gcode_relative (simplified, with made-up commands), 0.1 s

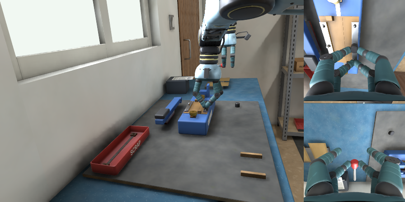R 483 -162 165, 0 0 -100, -24 97 0, 57, tips 19 -37 131, 19 37 131, -19 16 131, -19 -16 131. L 458 188 88, 4 11 -99, -97 -23 -6, 9, tips 18 12 128, 19 -14 130, -19 -4 130, -19 4 130. Base. Camera 195 865 336, 56 -77 -30, -82 -56 -10

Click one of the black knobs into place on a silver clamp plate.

T1 G91 G1 X0.0 Y0.0 Z0.0 A0.0 B0.0 C0.0 S57.7
T2 G91 G1 X0.0 Y0.0 Z0.0 A0.0 B0.0 C0.0 S0.0
T2 M100 (thumb) 0.0 12.1 6.5
T2 M100 (index) 0.0 -19.1 12.5
T2 M100 (middle) 0.0 -18.5 13.9
T2 M100 (ring) 0.0 18.5 13.9
